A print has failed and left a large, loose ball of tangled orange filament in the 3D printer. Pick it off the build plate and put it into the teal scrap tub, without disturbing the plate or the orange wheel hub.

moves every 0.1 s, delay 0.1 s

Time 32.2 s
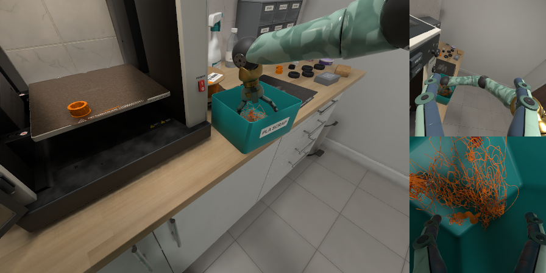C541 R536569353528596504596472500083t500447595i500560591e562503307 L480438298582520553557461427083t500550596i500451597e410440222

Ri500497502
hold
R500496499
R500491499
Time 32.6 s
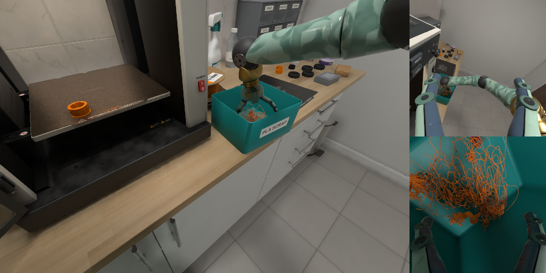C541 R536569353528596504596472500083t500442592i500558592e562503307 L480438298582520553557461427083t500550596i500451597e410440222

R500485498
R500479498
R500475496500500501500
R500471493
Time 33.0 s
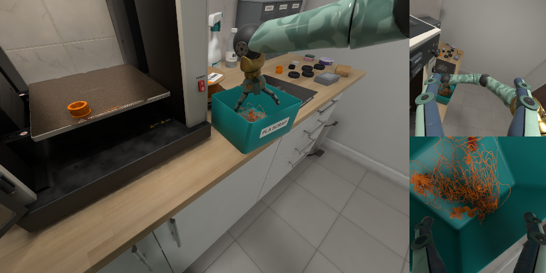C541 R536563353528596504596472500083t500442592i500557592e564500307 L480438298582520553557461427083t500550596i500451597e410440222

R500468488500500503500
R500467481500500505500
R500469477500500506500
R500473476500500506500
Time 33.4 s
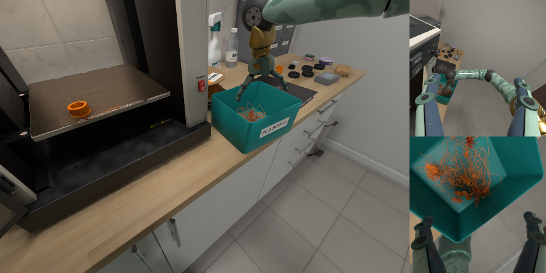C541 R536549347523597504597477500083t500442592i500557592e572492306 L480438298582520553557461427083t500550596i500451597e410440222

R500477478500500506500
R500481481500500505500
R500486486500500503500
R500493492
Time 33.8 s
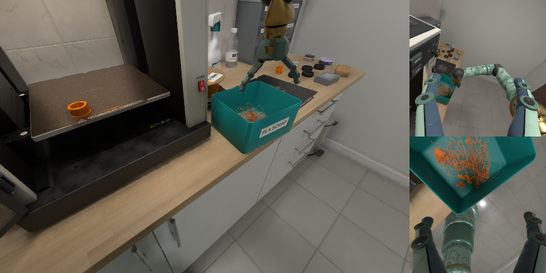C540 R533537338515599504599485501083t500442592i500557592e577477303 L477435296582520554557461427083t500550596i500451597e408437220

hold
hold
hold
hold
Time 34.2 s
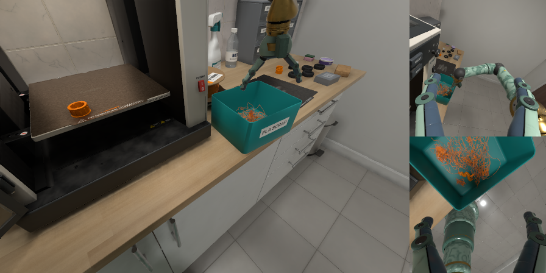C541 R536539338515599504599485500083t500442592i500557592e581477304 L480438298582520553557461427083t500550596i500451597e410440222

hold
hold
hold
hold
